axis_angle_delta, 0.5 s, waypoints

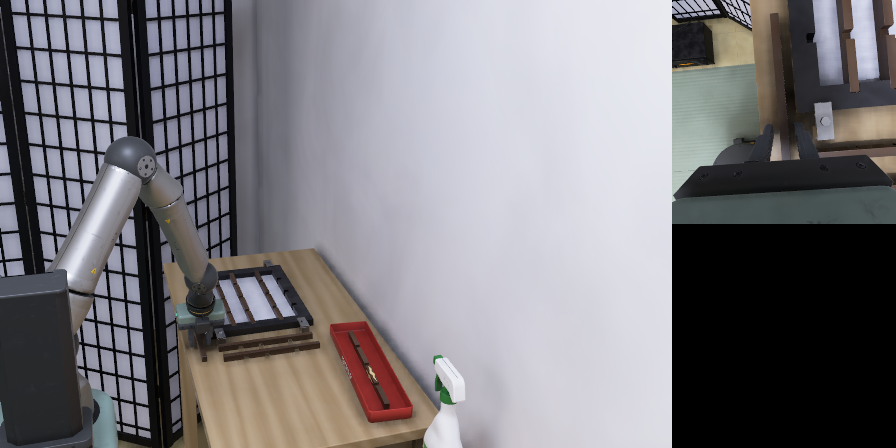R 357 -324 13, 34 0 -94, 0 -100 0, 30. Camera -1236 -128 938, 88 -30 -36, -32 -95 3

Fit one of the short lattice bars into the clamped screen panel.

position: 0.0 0.0 0.0; rotation: -0.40 0.92 -0.01 0.5; gripper: 0.0
